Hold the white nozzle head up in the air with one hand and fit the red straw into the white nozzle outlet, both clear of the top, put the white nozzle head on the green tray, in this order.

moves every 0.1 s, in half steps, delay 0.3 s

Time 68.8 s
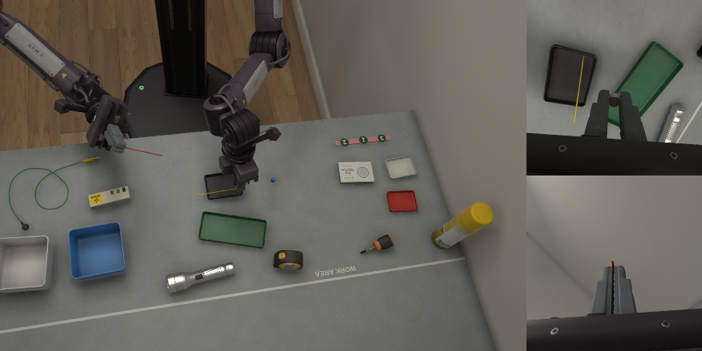C565 R452724363544456422460568439001e367715447 L514770365504598479540479411011e532746452

R541490481523508499500 L449432498472498516500
R540496485521508499500 L451434499470500514500
R538504494512504501500e531502482 L459446501477500511500
R536512502e530506486 L471462501484498509500
R528512504e527510490 L485478503
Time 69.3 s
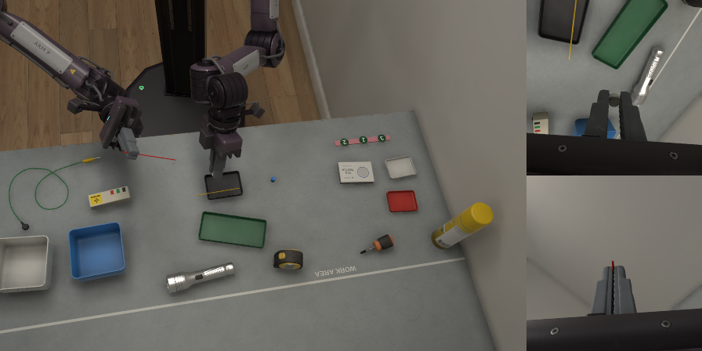C565 R460722358539468414458577452001e370714444 L499751364491587452545461420011e528748455

R519510506 L495492503498500501500
R511506507
hold
hold
hold
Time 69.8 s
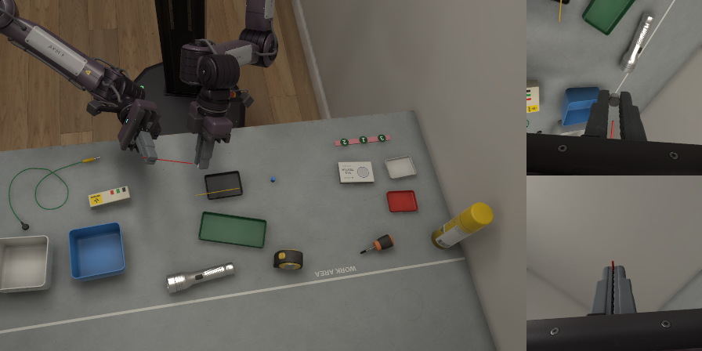C565 R469724357537472411457579457001e377715441 L493742364486580441548454426011e524749455

hold
R507504504
R514508503
R513508505
R509504504
R505502503
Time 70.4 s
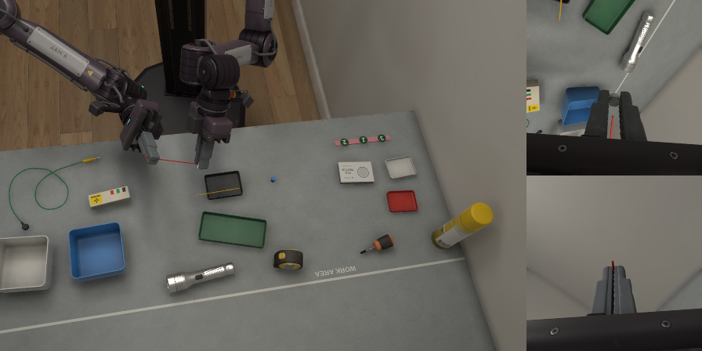C565 R470725358537473411457579457001e378716441 L492743364486580441548454426011e524749456

R507502504
R509504506
R511506507
R513508505
R515508506
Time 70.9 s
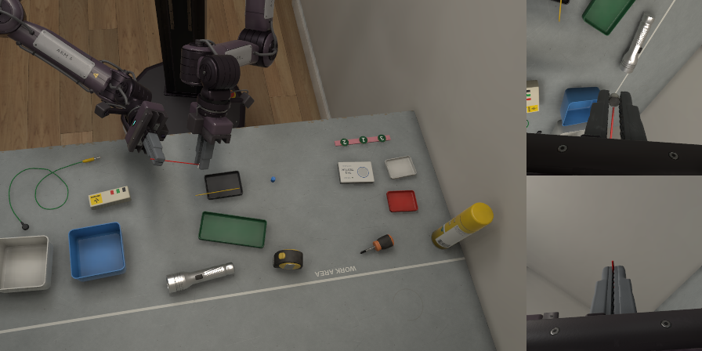C565 R472727358537472411457579457001e380718440 L493743364486580441549454426011e524749456

R513506507
hold
R503500505
R497496503
R495494503
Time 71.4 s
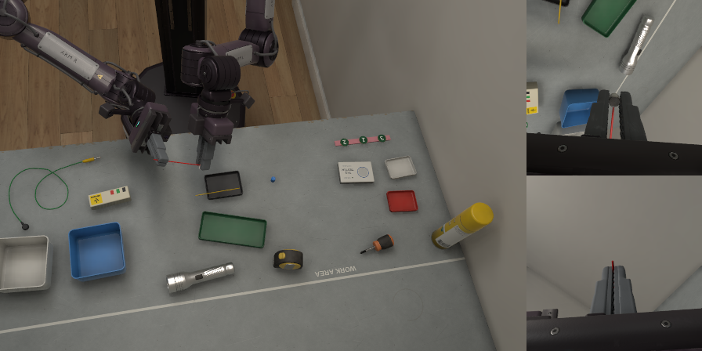C565 R474728358537472411457579457001e382719440 L493743364487580441549454426011e525749456

R496494501
R496496501
hold
hold
R500498502500500500529
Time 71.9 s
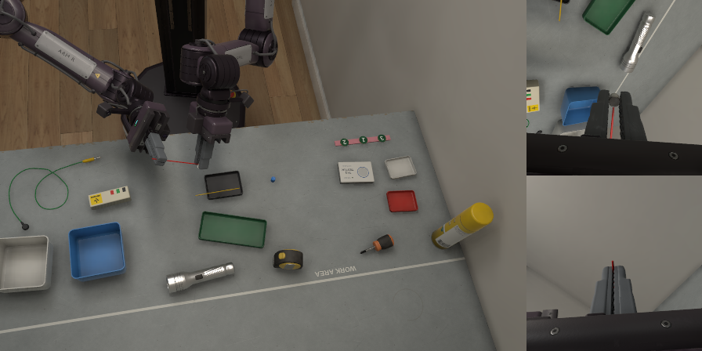C565 R473727358538473411457579457001e381718440 L493742364486580441548454426011e524749456

hold
hold
hold
hold
hold
R498500508
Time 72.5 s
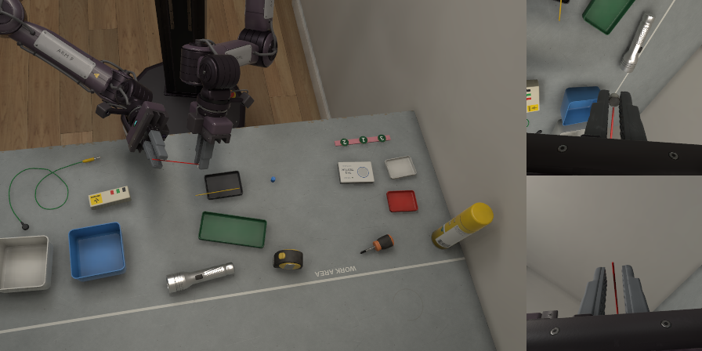C565 R472727358538473411457579457024e380718440 L493743364486580441548454426011e524749456

R485506529
R471510553e472502514 L501500502
R458504558e463496518 L509508498503506495500
R451496550e458494521 L516518491509510490500
R469496528e475496513 L526530485513516487500
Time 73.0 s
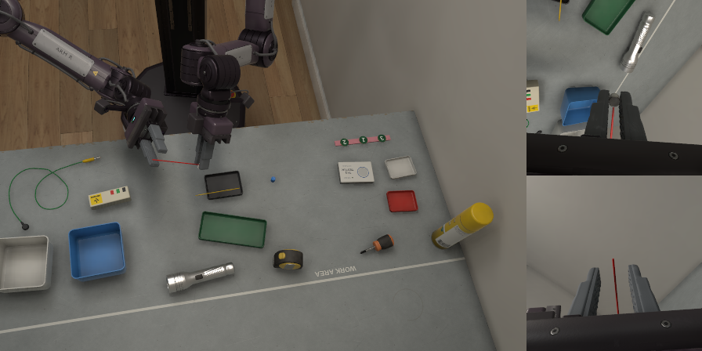C565 R470729362538473411457579457030e379718441 L493743364486580441548454426011e524749456

R492498508 L536542479516520483500
R502498500 L542548477519522480500
L544546479519524478500
L541542481519524480500
L541542481519522480500
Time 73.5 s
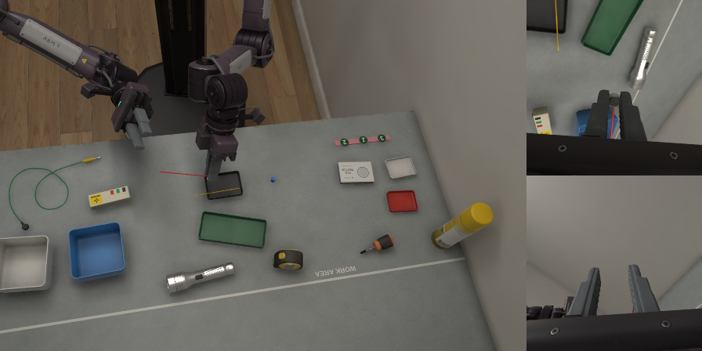C565 R462729371538473411457579457030e370717445 L499751360489587453532458415011e522748454

L542544479519522480500
L542544479517522479500
L542542479517522479500
L542542479519522480500
L542542479519522480500
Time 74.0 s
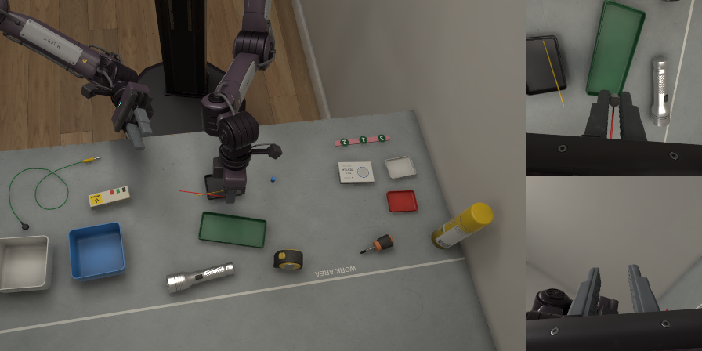C565 R463729371538473411457579457030e370717445 L511764353499596472504473404011e521743448

L542542479517522479500
L542544479517522481500
L537548482514518483500
L521550490509510490500
L506546499
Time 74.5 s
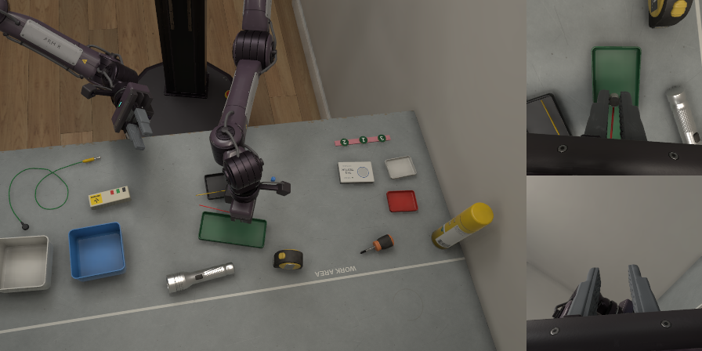C565 R463729370538473411457579457030e370717445 L523777346514598489479493403011e521734441

L501526504
L501506504498500500500
hold
hold
hold
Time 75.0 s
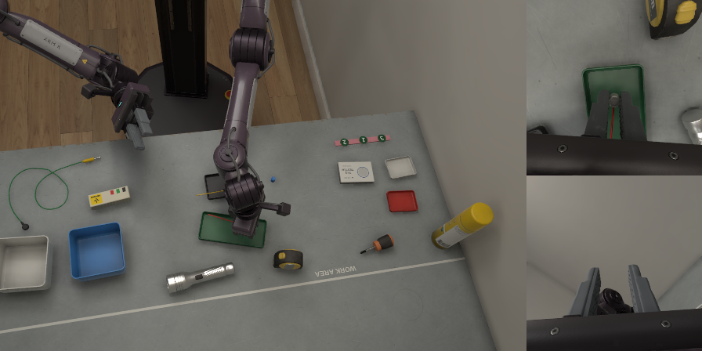C565 R463729370538473411457579457030e370717445 L527788344520598494472500404011e519727436

hold
L501496506
L500496508
hold
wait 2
L503514505
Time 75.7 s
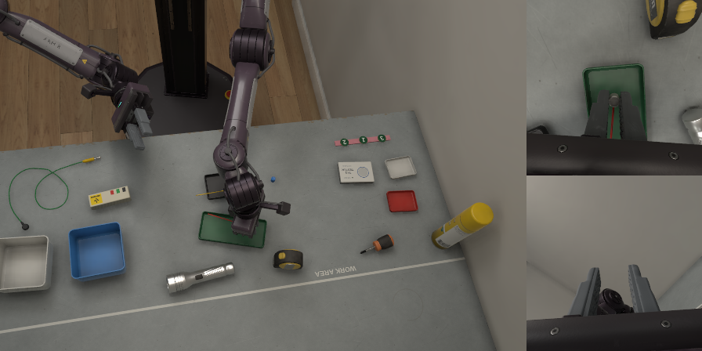C565 R463729370538473411457579457030e370717445 L526788344520598494472499404011e519728437

L505530505
L503528503
L501518502
L501512506
L501508506
hold
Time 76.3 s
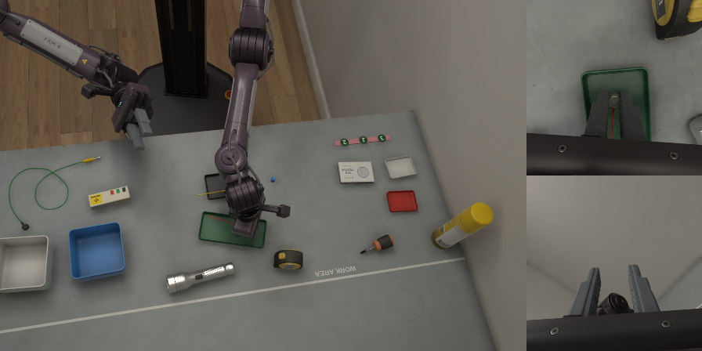C565 R463729370538473411457579457030e370717445 L527793344520598494472500404011e518727436

hold
L501498506500500500511
hold
hold
hold
L501494504
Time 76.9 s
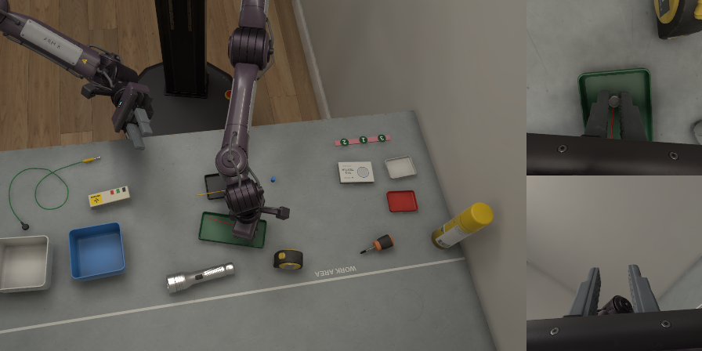C565 R463729371538473411457579457030e370717445 L527796344520598494472500404011e518726436

L501476504
L499454506
L496438507
L496428507
L497422505
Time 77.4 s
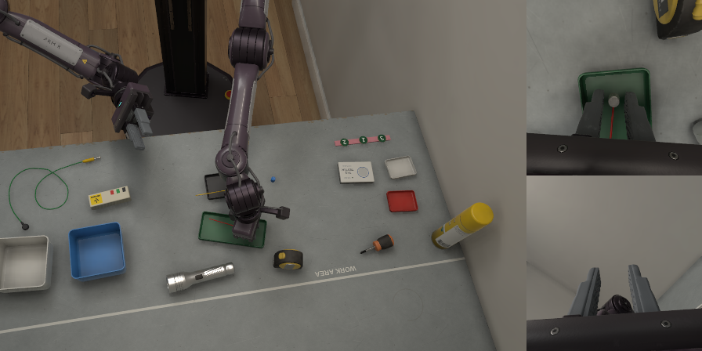C565 R463729370538473411457579457030e370717445 L527794344520598494472500404022e518727436

L495426505
L497454505
hold
hold
hold
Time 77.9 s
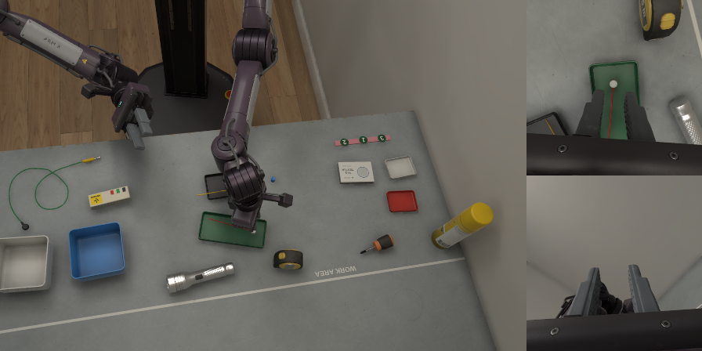C565 R463729371538473412457579457030e370717445 L526775344520598493472499404022e521728436

hold
hold
hold
hold
hold
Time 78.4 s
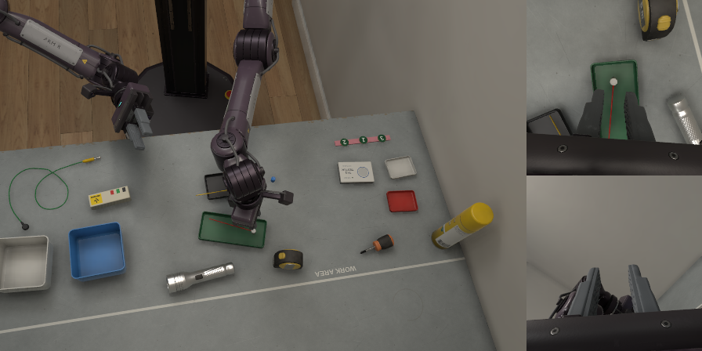C565 R463729370538473411457579457030e370717445 L526773344520598494472500404022e521727436

hold
hold
hold
hold
hold
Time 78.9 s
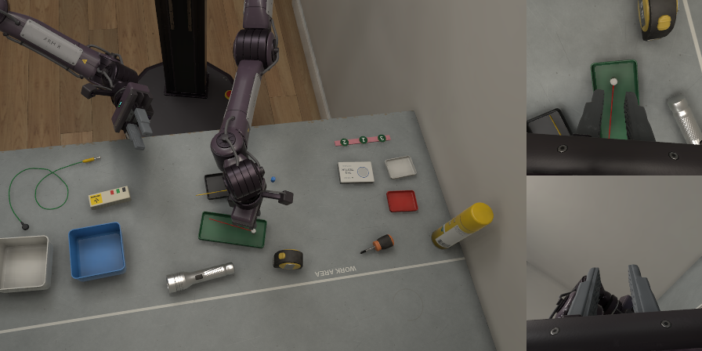C565 R463729370538473411457579457030e370717445 L526773344520598494472500404022e521727436

done
